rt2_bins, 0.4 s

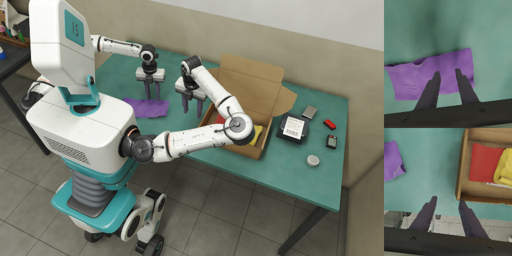R 359 -269 165, 5 0 -100, -4 -100 -1, 52. L 457 -10 63, -5 -2 -100, 32 -95 0, 36. Base. Camera -360 -579 1018, 58 25 -77, 40 -91 1

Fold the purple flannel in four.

0 127 105 133 127 137 118 152 126 104 128 131 119 131 184 128 128 128
